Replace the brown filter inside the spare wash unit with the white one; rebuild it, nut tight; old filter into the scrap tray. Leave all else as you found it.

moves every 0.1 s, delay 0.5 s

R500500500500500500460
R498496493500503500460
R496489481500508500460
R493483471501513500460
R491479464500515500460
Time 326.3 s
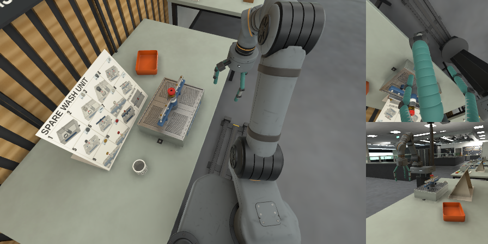C560 R555651381500600500594500465128e551550329

R491478462499516500460
R491478462499517500460
R491479462499517500460
R491479462499516500500
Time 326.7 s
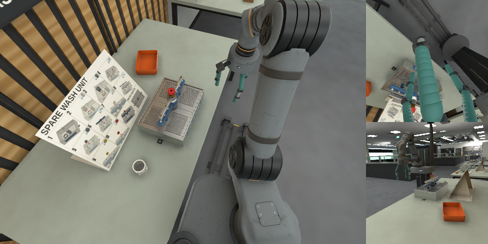C560 R553647374500600501589501455104e549545321

R492482468498514500500
R494487476498510500500
R497493487498506500500
R499497495
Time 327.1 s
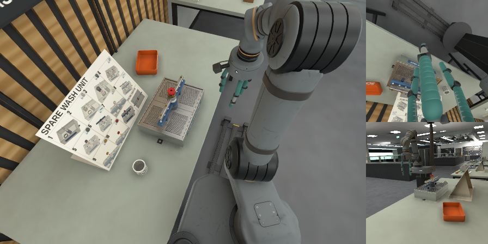C560 R549637357500600502575501434068e545538303

hold
hold
hold
B501500502
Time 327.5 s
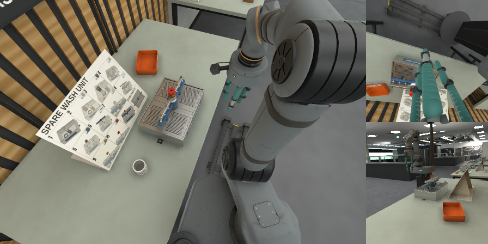C560 R547631347500600501564501423046e543536291

B503500507
B507500513
B511500520
B515499527
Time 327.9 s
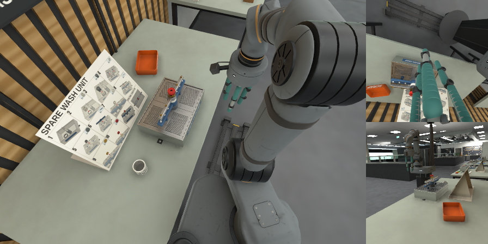C560 R547631347500600500564500423046e543536291

B518499534
B522499541
B526497546
B530496552
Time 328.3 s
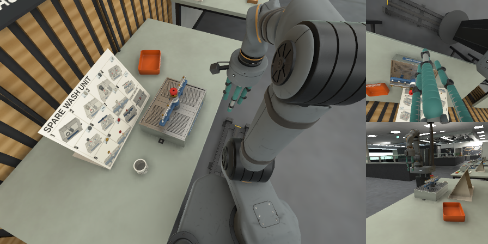C560 R547631347500600500564500423046e543536291

B534495556
B538492562
B540489566
B543487570
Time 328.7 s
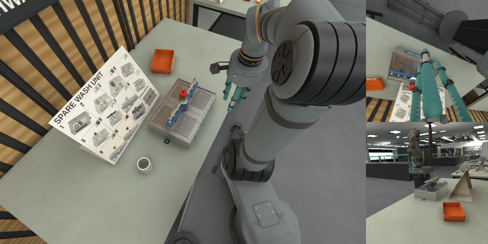C560 R547631347500600500564500423046e543536290

B546484573
B549479577
B549475579
R501500499 B550471582
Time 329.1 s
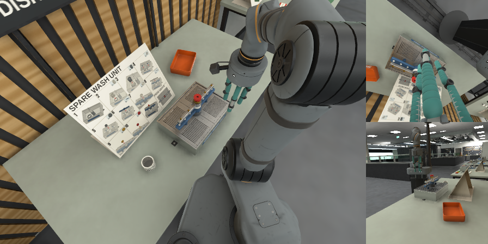C560 R547631347500600500564500423046e543536292

B550467584
B549464585
B546461584
B542457583
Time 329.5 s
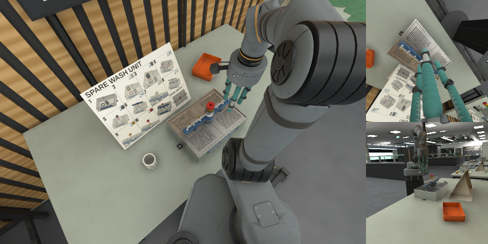C560 R547631347500600500564500423046e542536290

B539455583
B537455582
B532455579
B527454577
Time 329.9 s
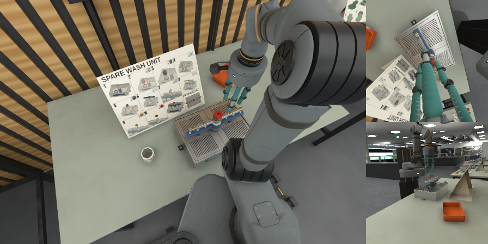C560 R547631346500600499564499423046e542536290

B523456574
B519457572
B515459567
B512463562
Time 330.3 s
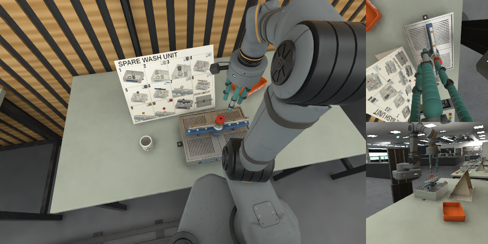C560 R547631346500600500564500423046e543536291

B509466558
B507470553
B505473547
B503477540
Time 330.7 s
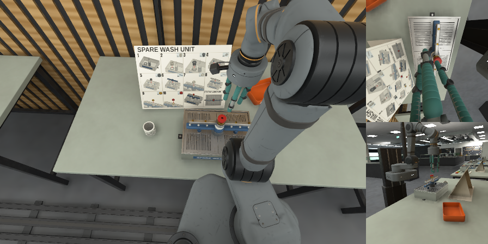C560 R547631347500600500564500423046e543536292

B502481534
B501485529
B500489522
B500492515
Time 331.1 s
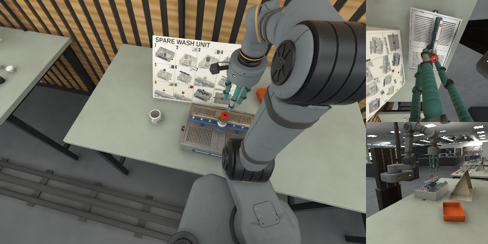C560 R547631346500600500564500423046e542536292

B500495508
hold
hold
hold
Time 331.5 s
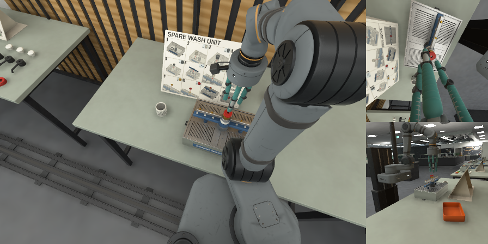C560 R547631347500600500564500423046e543536292

hold
hold
R500508495
R499516491
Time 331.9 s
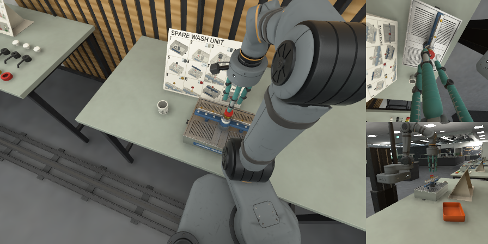C560 R547631347500600500564500423046e543536291

R499518492
R500517494
R501516497
R500514499
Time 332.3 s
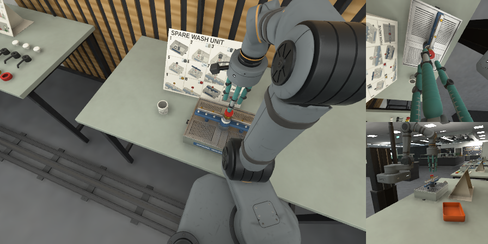C560 R547634345500600500564500423046e543536291

R499509500
hold
hold
hold
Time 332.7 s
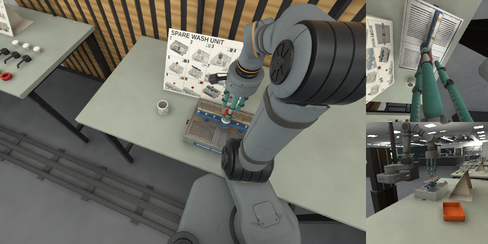C560 R547641343500600500564500423046e543536292

R501500500500500500460
R500500500500500500460
R500500500500500500460
R500500500500500500460
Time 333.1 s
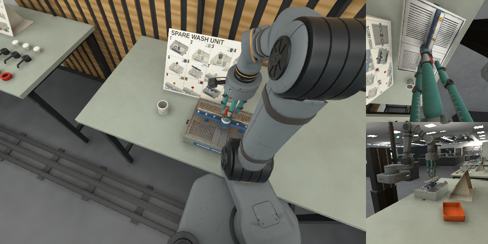C560 R547642343500600500564500423046e542536294

hold
hold
hold
hold
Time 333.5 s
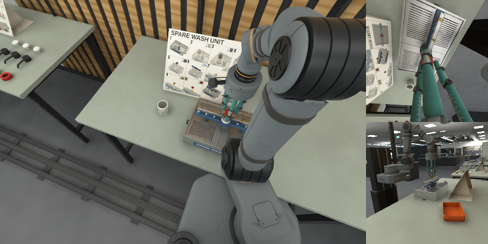C560 R547642343500600500564500423032e542536294

R501500501500499500500
R501500501500497500500
R501500501500485500500
R501500501500467500500
